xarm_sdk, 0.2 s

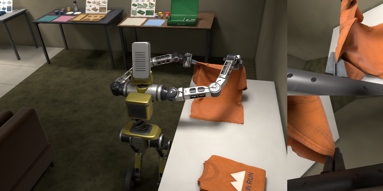R 484 -681 1108, 66 -36 -66, 70 -2 72, 3. L 497 -339 1103, 41 -81 -43, -70 2 -71, 3. Base. Camera -1426 -571 2133, 77 30 -57, 30 -95 -9
right.set_servo_cartesian([484.1, -680.7, 1107.6, 132.5, 14.0, 73.7])
right.set_gripper_position(20)
left.set_servo_cartesian([496.8, -339.2, 1103.3, -120.8, -33.8, -135.0])
left.set_gripper_position(20)
base.move(0.0, 0.0, 0.0)

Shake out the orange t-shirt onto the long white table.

right.set_servo_cartesian([482.2, -680.7, 1108.7, 132.4, 14.0, 73.7])
right.set_gripper_position(0)
left.set_servo_cartesian([495.1, -338.9, 1104.2, -120.7, -33.7, -135.0])
left.set_gripper_position(0)
base.move(-2.7, 0.0, 0.0)
